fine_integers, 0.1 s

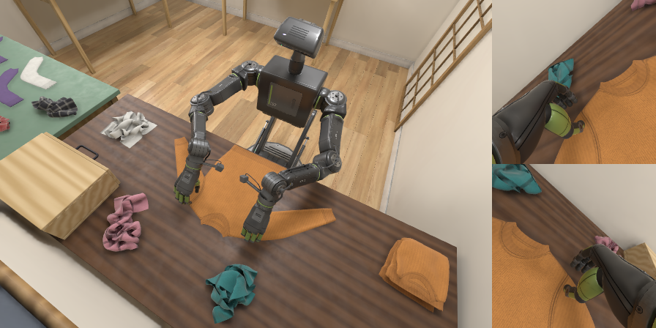R 694 -127 60, 0 0 -100, 100 0 0, 40, tips 15 20 124, 21 74 126, 4 74 126, -12 75 122, -27 77 109. L 697 142 66, 0 -1 -100, -100 1 0, 40, tips 15 -20 124, 21 -74 125, 4 -74 125, -12 -75 122, -27 -77 109. Base. Camera 955 217 886, -51 -23 -83, -48 88 5
69427,-12677,5974,-22207,-22210,34,3963,1472,1958,12398,2100,7437,12555,407,7405,12560,-1242,7524,12183,-2743,7705,10940,69654,14180,6619,22117,-22266,99,3958,1527,-1970,12415,2093,-7425,12531,414,-7433,12520,-1240,-7471,12174,-2735,-7708,10939,0,0,0

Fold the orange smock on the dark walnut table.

69333,-12682,6051,-22213,-22208,29,3999,1471,1927,12401,2095,7436,12524,409,7424,12565,-1245,7561,12180,-2725,7716,10927,69714,14293,6605,22158,-22244,103,3990,1537,-1940,12419,2090,-7466,12542,412,-7427,12524,-1243,-7514,12172,-2719,-7720,10925,-1,-9,2
